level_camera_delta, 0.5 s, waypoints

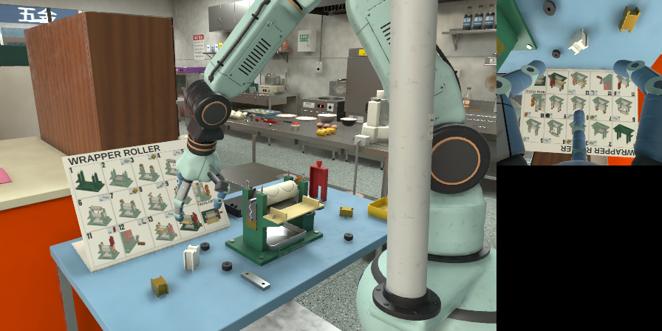R -127 310 793, -20 92 34, -98 -15 -16, 94, tips 0 -55 147, 48 28 147, -48 27 147. Base. Camera 501, 0 27 96, 100 0 0

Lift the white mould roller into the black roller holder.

R614443612468564503499t500500500i501499500m500500500 B500500500
